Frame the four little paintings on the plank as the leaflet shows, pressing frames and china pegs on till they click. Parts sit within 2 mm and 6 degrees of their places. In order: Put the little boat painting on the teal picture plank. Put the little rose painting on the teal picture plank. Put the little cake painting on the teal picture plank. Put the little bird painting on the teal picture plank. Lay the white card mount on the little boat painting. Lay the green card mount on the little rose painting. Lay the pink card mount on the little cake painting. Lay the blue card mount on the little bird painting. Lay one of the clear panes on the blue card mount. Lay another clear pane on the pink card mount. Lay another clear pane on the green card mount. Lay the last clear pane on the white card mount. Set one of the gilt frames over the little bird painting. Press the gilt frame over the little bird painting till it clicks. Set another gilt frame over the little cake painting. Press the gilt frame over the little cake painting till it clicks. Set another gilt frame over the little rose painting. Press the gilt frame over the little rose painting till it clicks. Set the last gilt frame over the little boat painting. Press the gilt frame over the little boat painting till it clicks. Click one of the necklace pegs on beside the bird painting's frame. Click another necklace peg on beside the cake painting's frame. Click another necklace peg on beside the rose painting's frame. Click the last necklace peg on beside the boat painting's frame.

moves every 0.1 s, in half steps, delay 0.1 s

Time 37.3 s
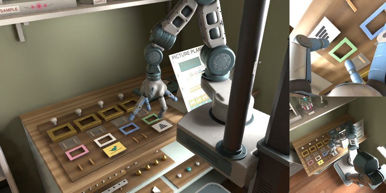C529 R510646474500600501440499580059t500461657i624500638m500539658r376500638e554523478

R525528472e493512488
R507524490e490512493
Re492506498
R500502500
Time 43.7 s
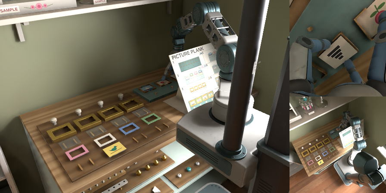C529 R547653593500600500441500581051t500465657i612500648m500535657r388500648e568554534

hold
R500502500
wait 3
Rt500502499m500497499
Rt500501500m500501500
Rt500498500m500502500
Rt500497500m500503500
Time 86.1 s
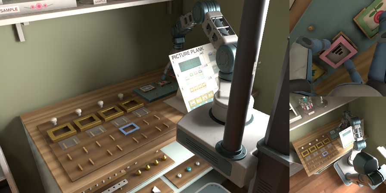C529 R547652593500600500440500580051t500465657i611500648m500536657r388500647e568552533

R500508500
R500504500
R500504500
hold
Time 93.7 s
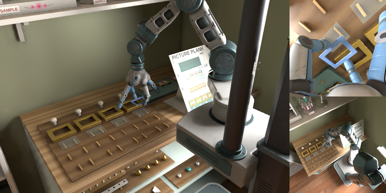C529 R491645507500600500440500580051t500465657i612500648m500535657r387500647e543531492

R528500603
R533500602e521518544
R538500601
R546500598
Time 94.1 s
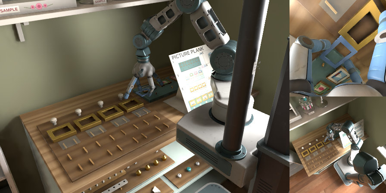C529 R498645529500600499440500580051t500465657i612500648m500535657r387500647e546534502

R550500593
R560500587
R569500582
R573500580
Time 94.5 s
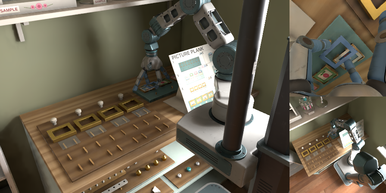C529 R509645549500600500440500580051t500465657i612500648m500535657r387500647e552537510

R574500576
R575500574
R577500575500502500500
R576500577e541522535
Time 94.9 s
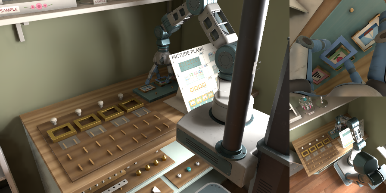C529 R525645566500600500440500580051t500465657i612500648m500535657r387500647e560539518

R577500575e539524534
R577500575e536526535
R574500576e534528536
R575500574e533532538
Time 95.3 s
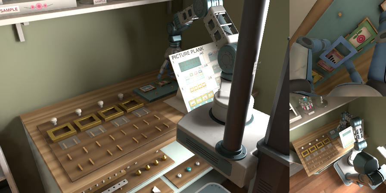C529 R541645582500600499440500580051t500465657i612500648m500535657r387500647e568544526

R577500575
R577502575
R573506573
R565512567
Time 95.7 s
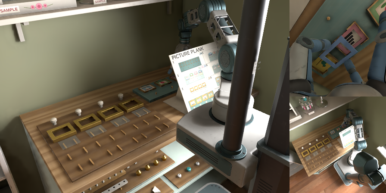C529 R560645600500600499440501580051t500465657i612500648m500535657r387500647e576555537

R555520556
R533526534
R515526516
R502516505
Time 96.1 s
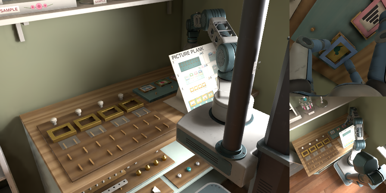C529 R570649610500600499440501580051t500465657i612500648m500535657r387500647e579564542

hold
hold
hold
R498508499
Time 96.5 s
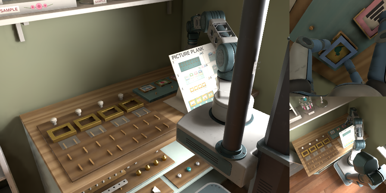C529 R570651610500600500440500580051t500465657i612500648m500535657r387500647e579565542

R501514498
R501514498
R500510500
hold
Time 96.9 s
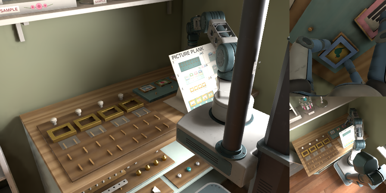C529 R570653610500600500441500580051t500465657i612500648m500535657r387500647e579565542

R500502500
hold
R500500500
hold
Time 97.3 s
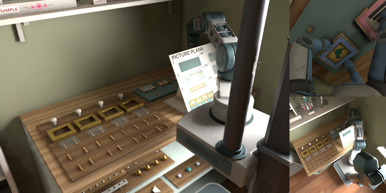C529 R570654610500600500441500580051t500465657i612500648m500535657r387500647e579566543

hold
Rt500502499m500496499r501500500
Rt500501500m500499500
Rt500499500m500501500r499500500
Rt500497500m500503500r499500500
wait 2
R500498500t500499500i506500496r495500496
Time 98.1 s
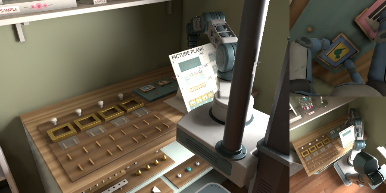C529 R570654610500600500441500580057t500462657i612500648m500538657r387500647e579566543

R500488500i509500493r492500493
R497474496i509500493r491500493
R481462480i506500495r493500494
R459460460i504500496
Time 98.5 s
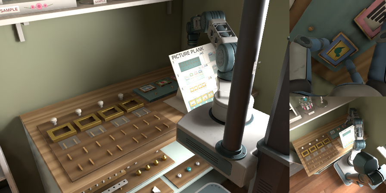C529 R570651610500600500441500580058t500462657i620500642m500539657r380500642e579564542

R440470440e484442459
R428484428e480448455
R424494423
R422498422
